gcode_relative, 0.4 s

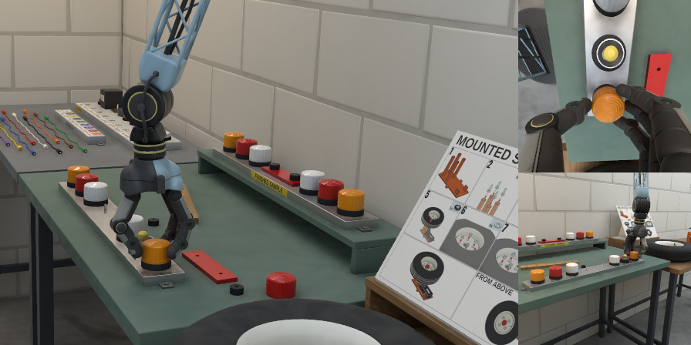R 393 -221 912, 5 -2 -100, 96 -28 5, 54, tips 0 -34 174, 30 27 177, 0 43 179, -30 26 176. Camera -478 -1518 1448, 64 73 -24, 76 -65 5

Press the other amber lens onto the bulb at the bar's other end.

G91 G1 X3.6 Y-4.5 Z25.0 A0.0 B-0.1 C-0.3 S78.5
M100 (thumb) 0.0 -15.8 1.6
M100 (index) 0.0 20.1 0.2
M100 (middle) 0.0 8.7 -0.5
M100 (ring) 0.0 20.0 1.2
